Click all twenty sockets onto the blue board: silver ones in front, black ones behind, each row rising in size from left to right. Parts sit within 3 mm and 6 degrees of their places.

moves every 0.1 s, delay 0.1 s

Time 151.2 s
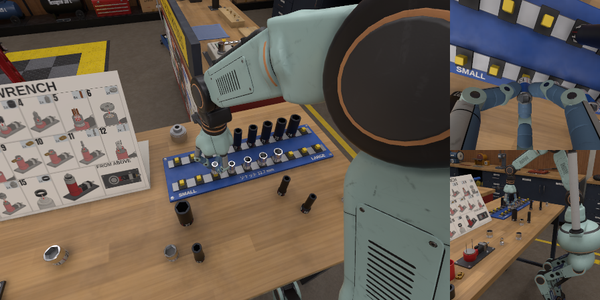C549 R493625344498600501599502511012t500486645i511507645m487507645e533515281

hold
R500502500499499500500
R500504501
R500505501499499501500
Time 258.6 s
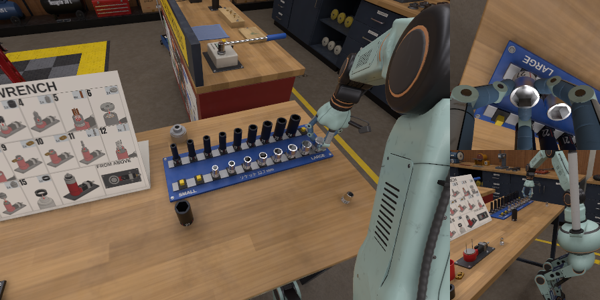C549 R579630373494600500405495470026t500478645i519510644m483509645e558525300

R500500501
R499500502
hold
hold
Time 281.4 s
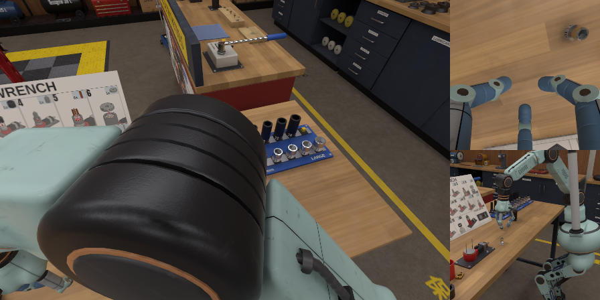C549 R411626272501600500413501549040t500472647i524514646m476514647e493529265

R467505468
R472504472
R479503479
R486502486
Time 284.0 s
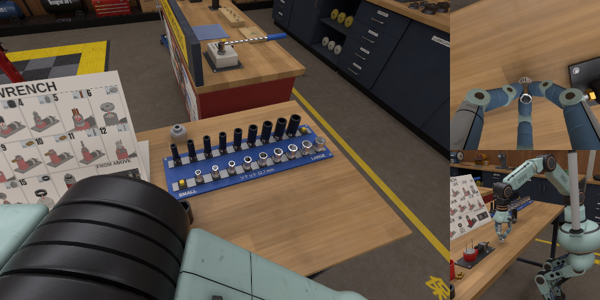C549 R398632260500600500414499550009t500489646i512506646m489506646e479540258

R534489538500508501500
R536492539500512500500
R537494539500513500500
R537495539500513500500
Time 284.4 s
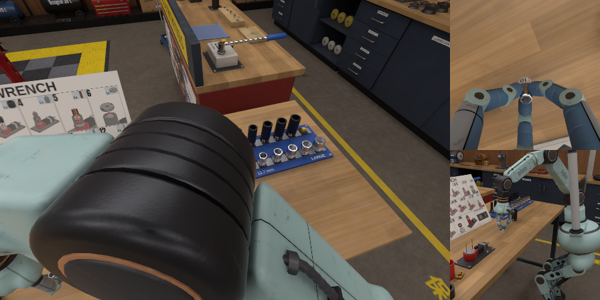C549 R413627276498600500422499562009t500489646i512506646m489506646e491530265

R537495540500513500500
R536495540500513499500
R536495539500513499500
R537495539500513499500
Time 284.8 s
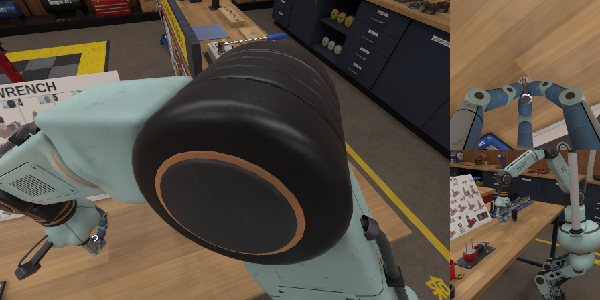C549 R429625293498600500436499576009t500489646i512506646m489506646e503524272

R537495540501513499500
R536495540501514499500t500515492i479489486
R536495539500514500500
R536495540500513500500
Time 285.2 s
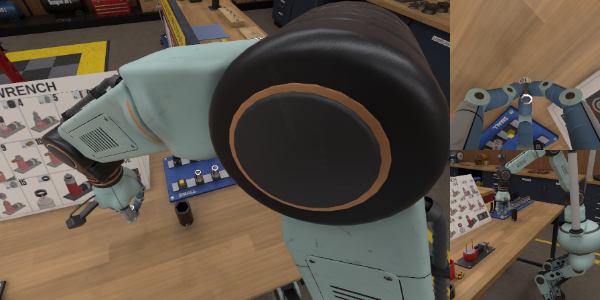C549 R445623311498600500453499588009t500489646i512506646m489506646e514520276

R537495540501511499500
R536497539501509499500
R533500536
R529503532500502499500
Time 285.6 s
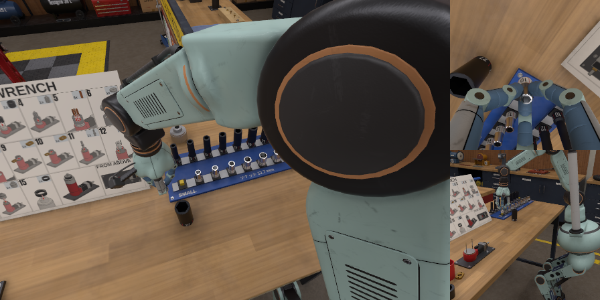C549 R461622328498600501467499594009t500489646i511506646m489506646e521518279

R519507521
R510510511
R504507504
hold
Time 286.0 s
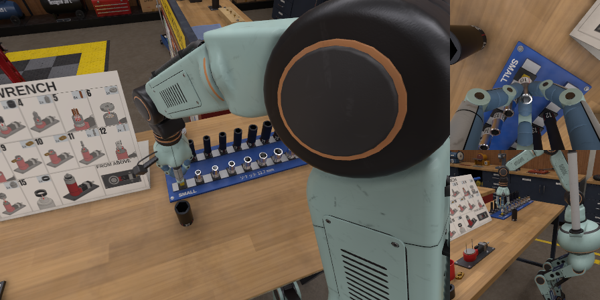C549 R468625336499600500467499595009t500489646i511506646m489506646e523519282

hold
hold
R500501500501500500500
R500504500502500500500
R500505500502500501500
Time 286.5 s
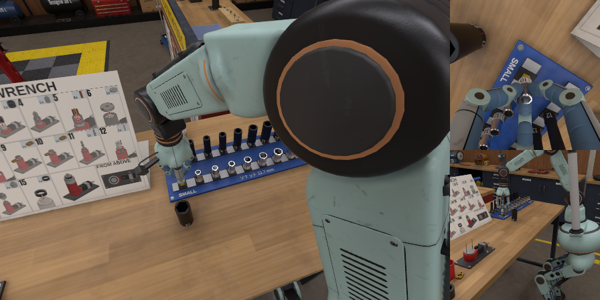C549 R468625336499600501467499594009t500489646i511506646m489506646e523519282

R500505500
R500505500501500500500t500514492i479489485m521487485
R500506500
R500506500
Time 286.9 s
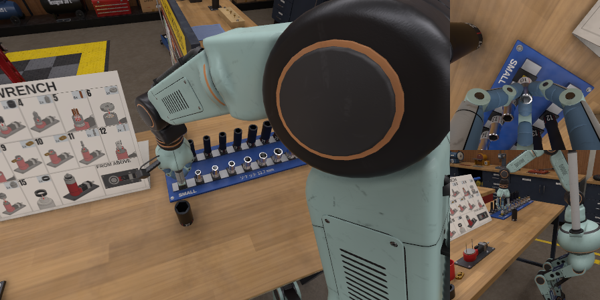C549 R468628336499600503467496594009t500489646i511506646m489506646e523519282

R500507500
R500508499
R500508499
R500510499
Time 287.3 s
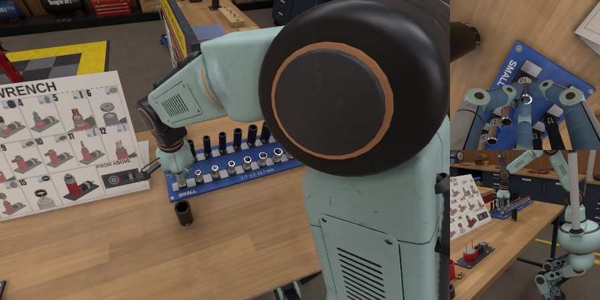C549 R468629336499600504467496594009t500489646i511506646m489506646e522519283

R500511500
R500510500
R500500500t500516491i480489486m521489486
hold
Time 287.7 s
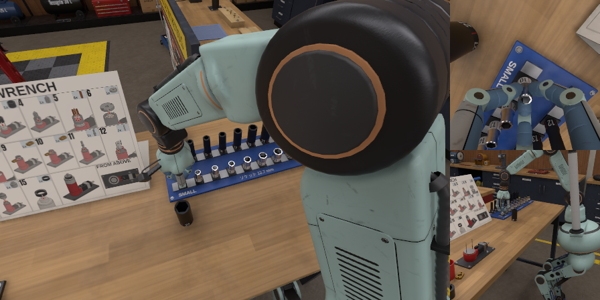C549 R468630336498600504467495594009t500489646i511506645m489506645e521520284

hold
hold
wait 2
R500499499
R500497499
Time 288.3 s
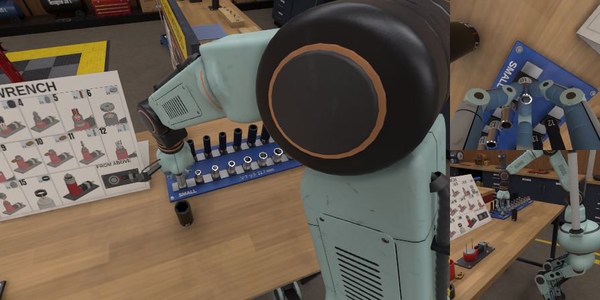C549 R468630336499600504467496594009t500489646i511506645m489506646e522520283

R500497500
hold
hold
R500500500
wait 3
R500498500499500500500t500509495i487493493m513492492
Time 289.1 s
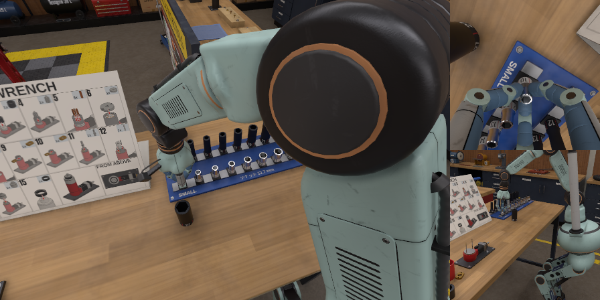C549 R468630336499600504467496594008t500489645i511507645m489506646e522520283

R500496500t500502499i498499499m502499499
R500489500499500500500t500498500i501501500m499501500
R500482499499499500500t500497500i503502500m497502500
R501477496499494499500t500492500i507504500m493504500
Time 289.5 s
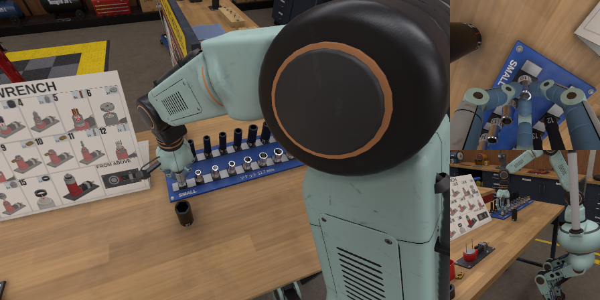C549 R468627336499600502467498594012t500487646i513508646m487507646e522519283

R502477493499489499500t500479500i518510500m482510500
R503482488499486499500t500476501i520511501m480512501
R504488482498485499500m484509500
R504492478499484500500
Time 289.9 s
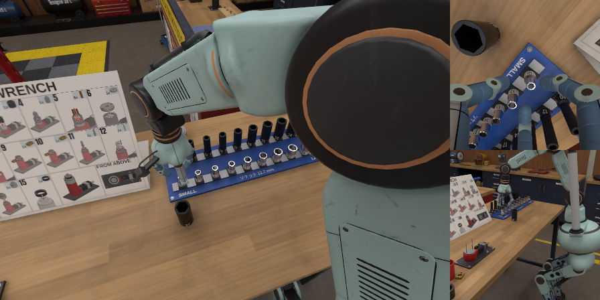C549 R469619332500600501452499588051t500466647i529517646m471517647e526516279

R504496477500484500500
R505498477500484500500
R505500476499484500500
R505501476499486499500
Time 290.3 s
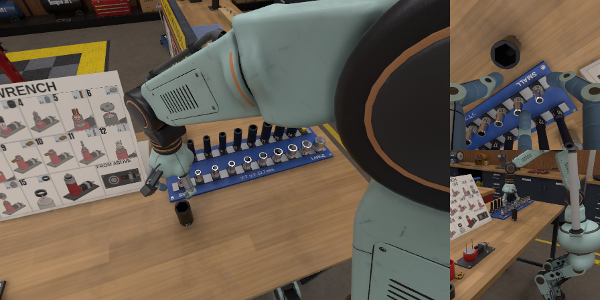C549 R471617322499600500432499573062t500461647i534519647m466519646e530513273

R505502477500488499500
R504502480500493500500
R503501484
R501501491
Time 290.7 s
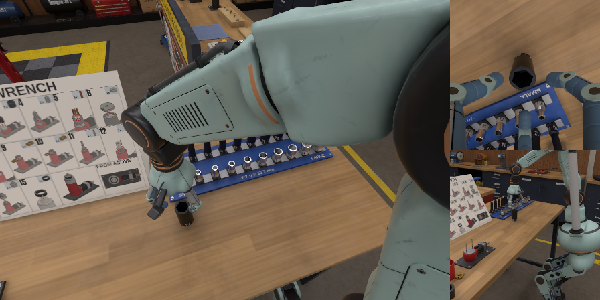C549 R473618312500600500422500563062t500461647i534519647m466519646e534511269

hold
R500500500
hold
R500501500t500506500i495497500m505497500
R500508500t500512500i489494500m510494500
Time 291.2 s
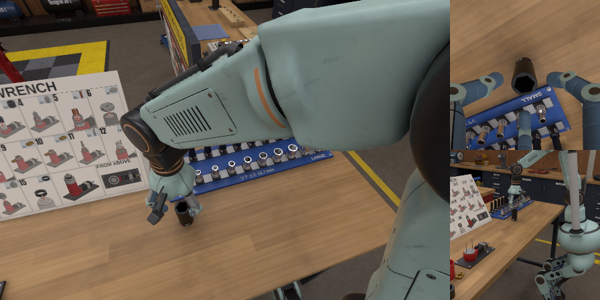C549 R473618311500600500422500563062t500461647i534519647m466519646e535510268

R500515500t500513500m510494500
R501518500t500506500i490495500m510494500
R500516500t500505500i495497500m504498500
R500511500t500501500i499499500
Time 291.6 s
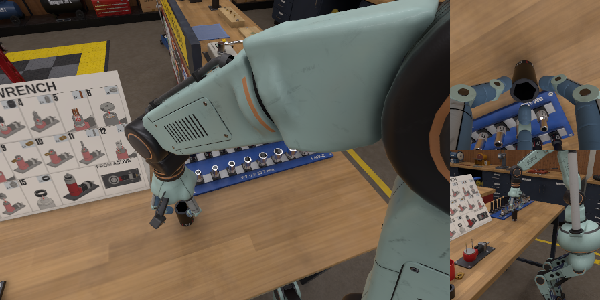C549 R473623311500600500422500563039t500473647i524514647m476514646e533511270

Rt500507498i494496497m505497498
Rt500510496i488493494m511494495
Rt500506498i493496497m506497498
R500500500t500506498i492496497m506497498
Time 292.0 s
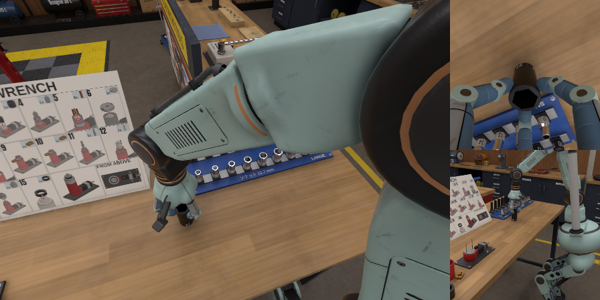C549 R473626311500600500422500563033t500476646i521512646m479512646e531512271

Rt500507497i491495496m508496497
Rt500508497i490494496m509495496
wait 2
R501490501t500513495i484490492m515491493
R504479503t500518492i478487488m521488489
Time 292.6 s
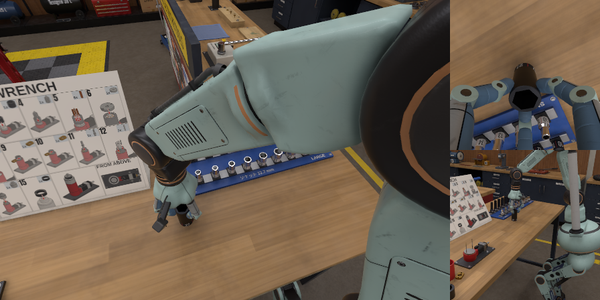C549 R474626311500600500422500563032t500476646i520512646m479512646e531512271

R514472511t500519491i477486486m523487487
R525470520500499500500t500521489i475484484m526486484
R533475528500495500500t500523488i472483482m528485482
R539483533500492500500i472483481
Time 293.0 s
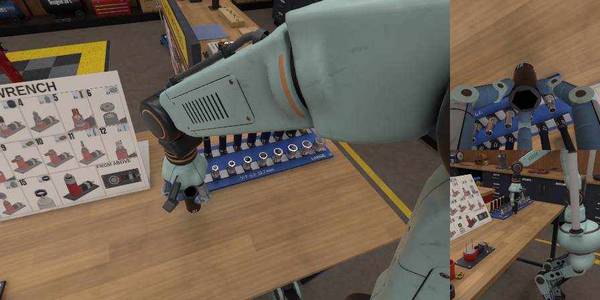C549 R481614317499600500421499562030t500477646i519512646m480511645e538510267

R541488535501491500500t500523488
R541489535501490499500
R541488534501489499500
R541488534500490499500
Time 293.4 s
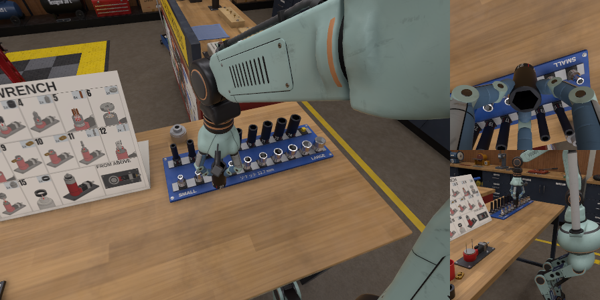C549 R498609332499600500413499550030t500478646i519512646m480511645e542509265

R541488535500490499500
R541489535501490499500i473482481m529485481
R541489535501490499500
R541488534501490499500
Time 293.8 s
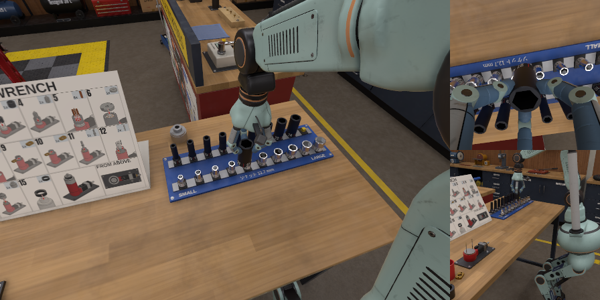C549 R516604347498600500407499536030t500478646i519512646m480511645e542510269

R540488534501490499500
R541488535501490499500
R541489535500490499500
R541489535500490499500
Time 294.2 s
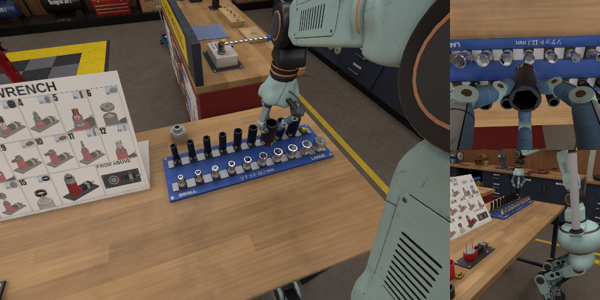C549 R534599362499600500402499522030t500478646i519512646m480511645e543512277

R540489534501490499500
R540489534501490499500
R541488534500490499500
R541489534500490499500
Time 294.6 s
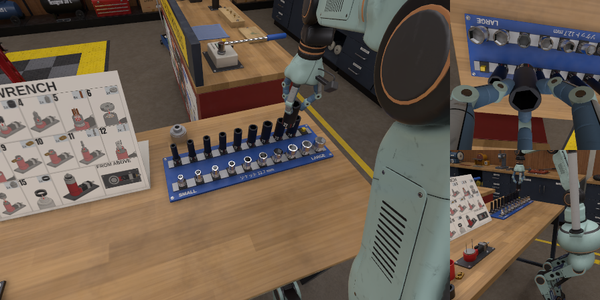C549 R552595377499600499400499507030t500478646i519512646m480511645e547518289

R540491534501490499500m529486481
R539495533501491500500
R530514525500494500500
R520534517
